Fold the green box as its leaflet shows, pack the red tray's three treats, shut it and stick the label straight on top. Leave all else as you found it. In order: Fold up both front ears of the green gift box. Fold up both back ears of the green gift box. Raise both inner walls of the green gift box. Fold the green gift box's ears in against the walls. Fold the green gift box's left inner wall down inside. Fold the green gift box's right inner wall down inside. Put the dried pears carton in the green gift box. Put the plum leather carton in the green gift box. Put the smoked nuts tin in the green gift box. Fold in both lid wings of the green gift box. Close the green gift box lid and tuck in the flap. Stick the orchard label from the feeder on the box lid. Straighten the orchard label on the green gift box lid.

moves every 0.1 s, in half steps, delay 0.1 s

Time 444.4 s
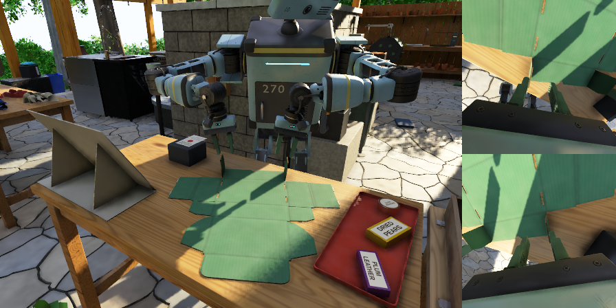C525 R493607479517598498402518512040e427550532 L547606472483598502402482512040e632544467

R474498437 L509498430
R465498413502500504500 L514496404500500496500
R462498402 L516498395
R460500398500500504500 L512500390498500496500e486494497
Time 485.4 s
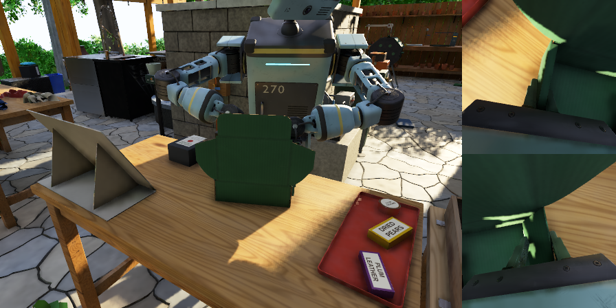C525 R491619447484588456402491517041e440552515 L547626437493589456401500516009e626562470

R492526502504500502490
R492528504504498496490
R492524504502498490490
R494520504500500488490
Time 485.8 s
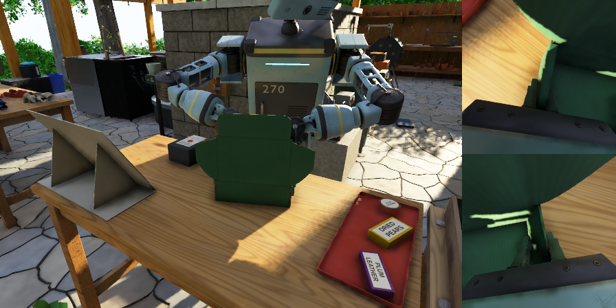C525 R489622447482588456402488516030e440553515 L547626437493589456401500516009e626562470

R496516502501500486490
R498514502503500486490
R498512502502500492490
R498514502
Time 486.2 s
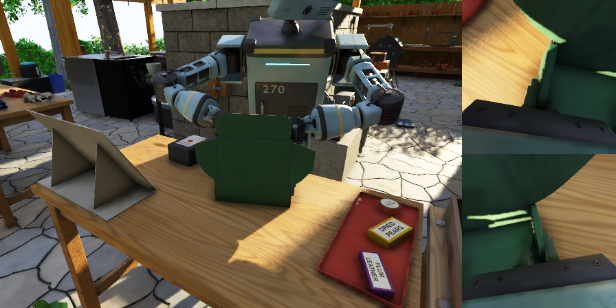C525 R489623447492589454401499516018e437554520 L547626437493589456401500516009e626562470

R500520502
R500530502
R500538502e506510496
R502542502
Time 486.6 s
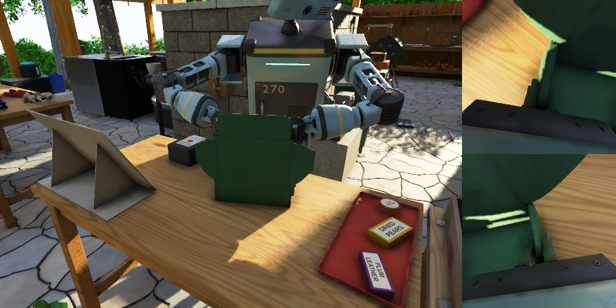C525 R488624448492588454401500517014e437555520 L547626437493589456401500516009e626562470

R502540502504498498495
R502546502
hold
hold
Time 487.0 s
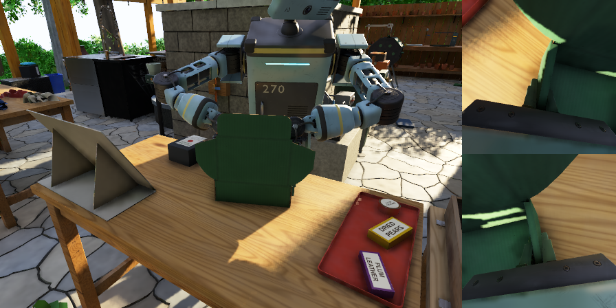C525 R488626448491589455402499518012e437555519 L547626437493589456401500516009e626562470

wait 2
R504544500
R504548500
R504548498500496498505
hold
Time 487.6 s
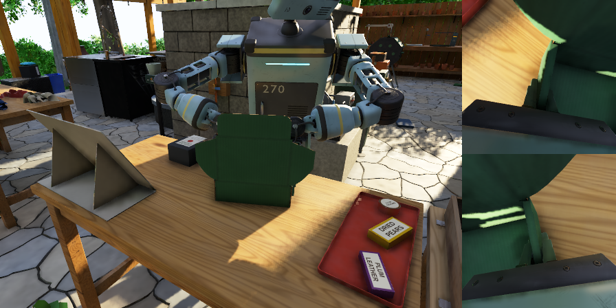C525 R488627448491589456402499518012e438556519 L547626437493589456401500516009e626563470

R502546498498496498500
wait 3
R504550498
R504556498
hold
hold
R502524498
R500498498496496498490
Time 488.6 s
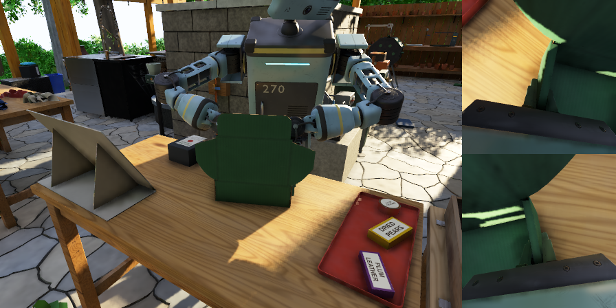C525 R488627448491590457402499518012e438556519 L547626437493589456401500516009e626563470

R502492498
R504494496494496500495
R504498496494496500495
R504500496494496498495
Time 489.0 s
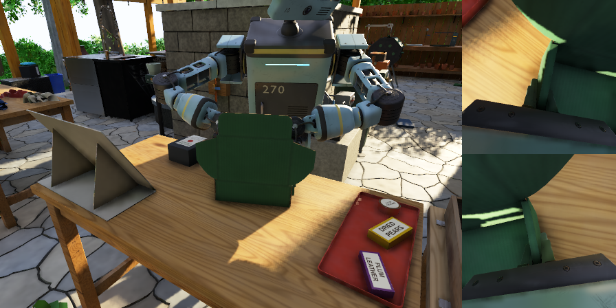C525 R488626448491590458402499518009e437555519 L547626437493589456401500516009e626563470

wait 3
L500516498
Le500500502
hold
hold
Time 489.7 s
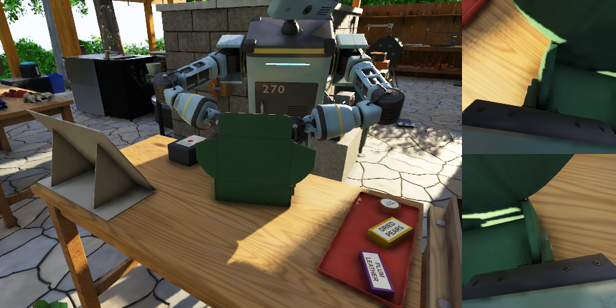C525 R488626448491590457402499518009e437555520 L547626437493589455401500516009e626562470

hold
R504504496
R504508496494496498505
R504514498
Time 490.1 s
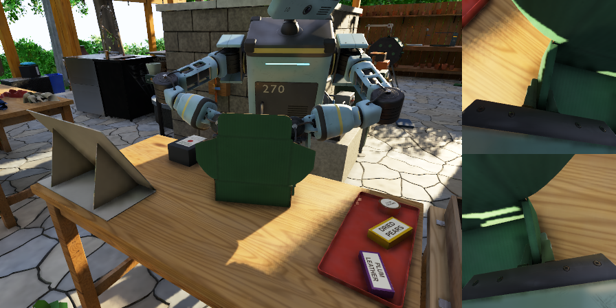C525 R488627448492590457402499517009e437555520 L547626437493589456401500515009e625562470

R504522498
R504530498496498500500e502512500
R504538500e504514500
R504540500
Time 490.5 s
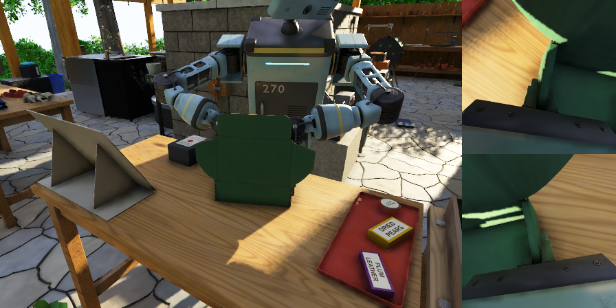C525 R488627448491589456402499518009e438555519 L547626437493589456401500515009e625562470

hold
hold
R504540500498496498524 L500528498498500502525
R504542500 L500540498
L502542498
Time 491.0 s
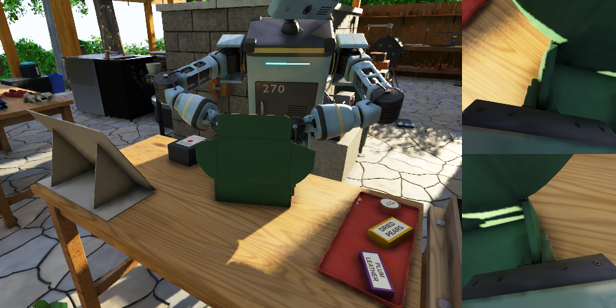C525 R488627448491589456402499518009e438555519 L547627437493589456401500515012e625562470

R500542500
hold
R498536498 L504534496
R498512498 L504510496
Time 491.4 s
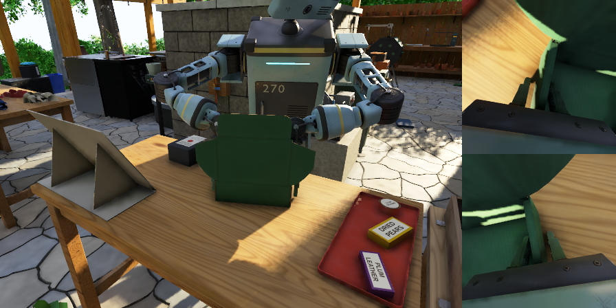C525 R489627448495590457401501515033e437555519 L547627438491590458401498516034e626562470

R496480498 L504478494
R496438498 L504436494e508460488
R498402500 L504400498492500500500
R498394506e488448504 L504392504
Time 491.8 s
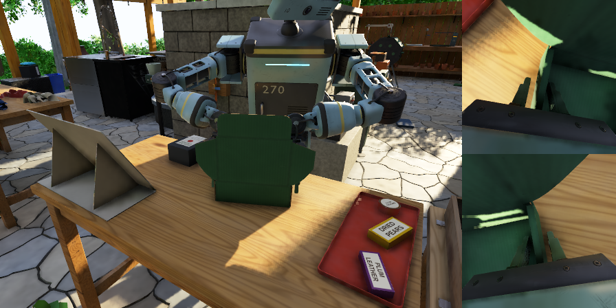C525 R489622447494590456401501516033e436553520 L547621437492590456401499516034e627559469

R496400510502502500500e488446506 L506400508502500498500
R495420532518502499500e488450508 L515420529516500497500
R494444558534500495500 L526442553532500493500
R493466582544498494500 L533464573544500492500
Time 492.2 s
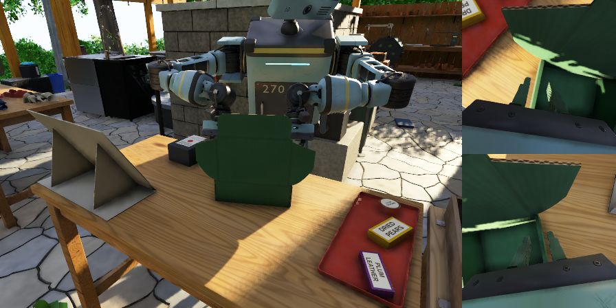C525 R488600451493591460401500517033e433542522 L548599440493591459401499516034e629547467

R492480592550500492500 L537480585548500490500
R493490584546500494500 L535490577544500492500
R494492564534500495500 L526494559536500493500
R497498536520500497500 L515500533522500497500
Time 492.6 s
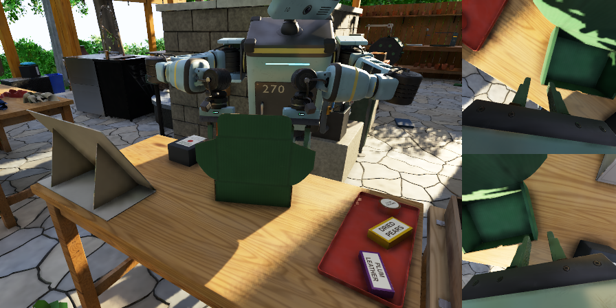C525 R487594469498600491401500516033e431538524 L555593457498599490401500516034e633546467

R498500512 L506502512508500498500
R500502502
hold
hold
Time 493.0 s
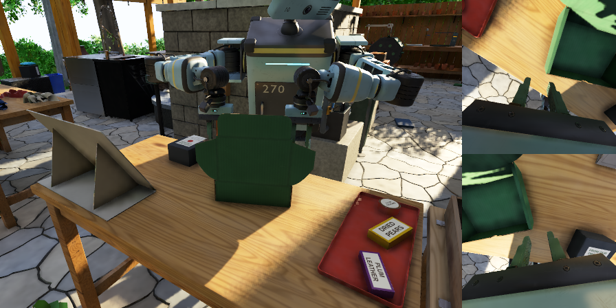C525 R486593473500600500401500516033e430537525 L557592461500600500401500516034e634547467

hold
hold
R500504502 L500504500
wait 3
B502502496
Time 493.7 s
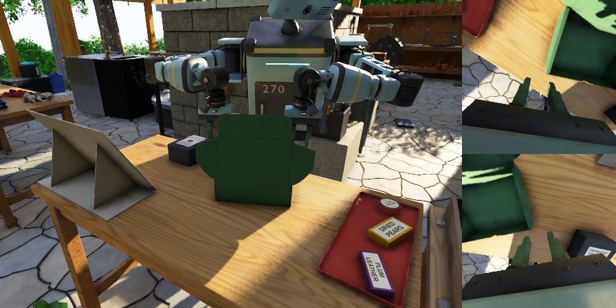C525 R486594474500600500401500516033e430538525 L557593461500600500401500516034e634547467

B506506482
B511512464
B515516449
B518518442
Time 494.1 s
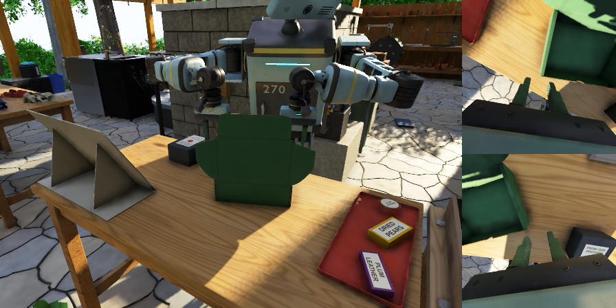C525 R482594476500600500403500523033e429538530 L552593458500600499403500523034e630547461

B517517444
B514513455
R500500502 B508508473
hold
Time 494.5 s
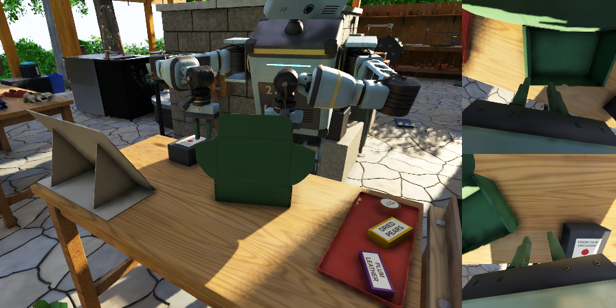C525 R473594481500600500407500538033e429538544 L539593453500600500407500538034e616547443

hold
hold
hold
hold
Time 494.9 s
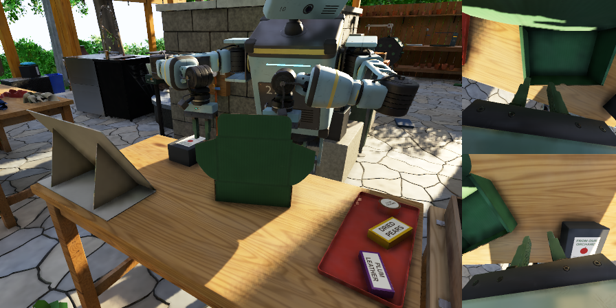C525 R473594482500600500408500538033e429538545 L539593453500600500407500538034e615547442

hold
hold
R496496490490480496503 L530504493500506500538
R493492480480458489500 L563510484500512500500
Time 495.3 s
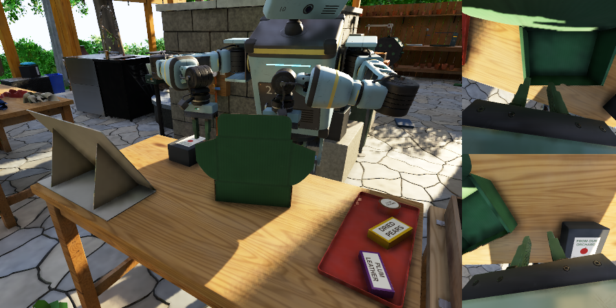C525 R473594481500600499407501537033e429538545 L539593453500600500408500539034e615547442

R493492478476450487500 L589514477500516500500
R493492478476450487500 L603516474500520500500
R493490478476450487500 L609518470500520500500
R495490478478450487500 L609518468500520500500e611494524
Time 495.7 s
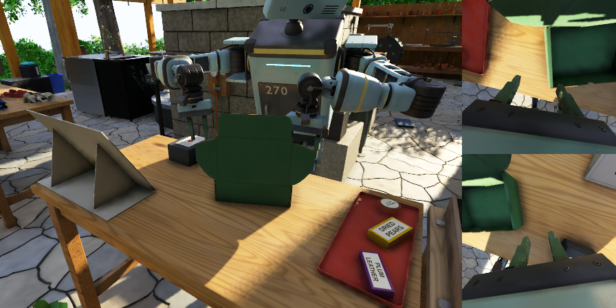C525 R471592476513598484401513499036e427539552 L559596448499600499413500550072e633549442

R495492480478450487500 L604518462500522498500e605488528
R493490480476450487500 L596520450500522498500
R493492482476450487500e497506516 L577524429502522498500
R495488480476450487500 L556524408500522500500
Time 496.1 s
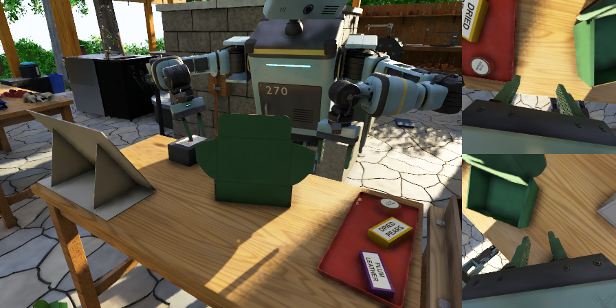C525 R470589472530592476410519461036e426542556 L581600438500600500423500563072e656547448

R495492482476450487500 L540526395500522500500
R493492482476450487500 L532528391500520498500
R493490482476450489500 L528526391500520500500
R495488484476448489500 L528526391498522500500
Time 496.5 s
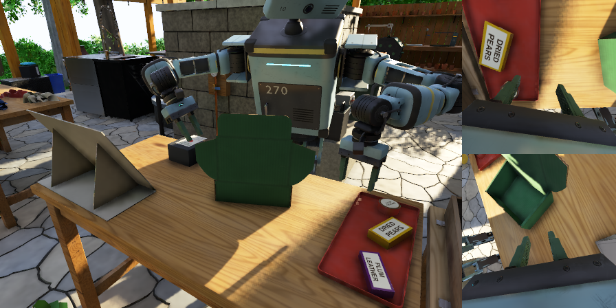C525 R468587468548584475433517428036e426544557 L590606416500600501434500575072e660548450

R495488484476448487500 L528524395498522500500
R493490486476450487500 L526522401498520500500
R493490486476450487500 L519520417498516500500
R494492488478454487500e514508460 L512514438498512500500
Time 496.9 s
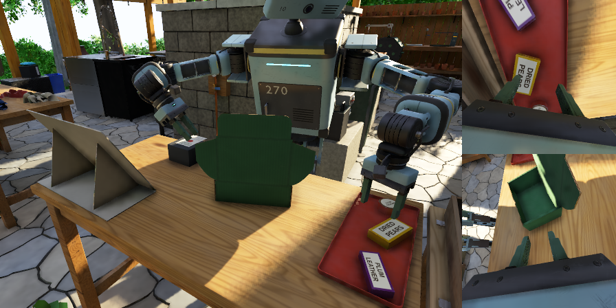C525 R467585465564575483467507406036e428548552 L597611394500600500446500584072e653549448

R496494492486472493500 L505508468
R498498498494490498500 L500502490
R500498500498498500500
hold
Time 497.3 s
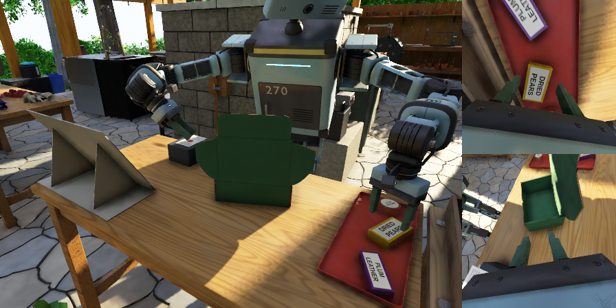C525 R466584463570570488484500401036e430549546 L599612388500600500449500586072e649550446

R500500500
hold
L498498500
hold
L498498502
